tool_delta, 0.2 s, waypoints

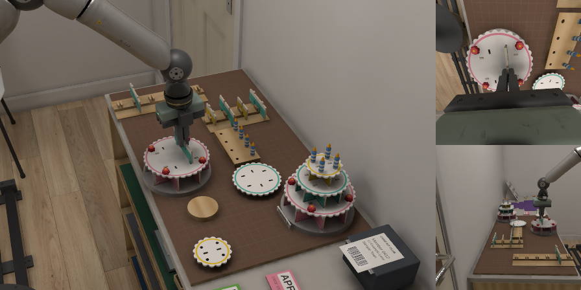R -81 888 1147, 4 100 2, 90 -5 44, 3. Base. Camera 1004, 1 62 79, 100 -1 0

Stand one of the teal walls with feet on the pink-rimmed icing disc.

R499497501500500500497 B500501500
